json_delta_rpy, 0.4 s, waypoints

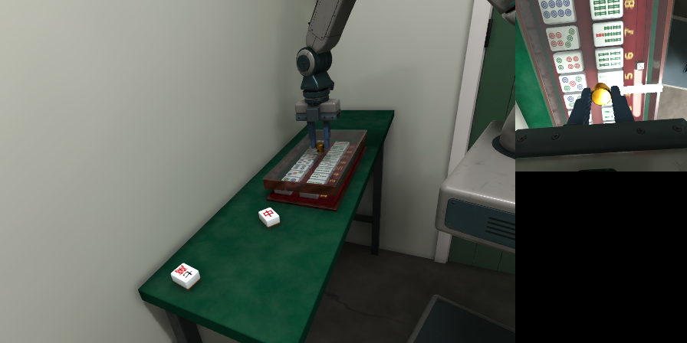R 523 33 90, -3 0 -100, -96 -29 3, 27. Camera 52 693 421, 68 -59 -44, -70 -70 -14

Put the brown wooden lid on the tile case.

{"arm": {"position": {"x": -0.1, "y": -0.4, "z": -12.2}, "grip": 0.15}}
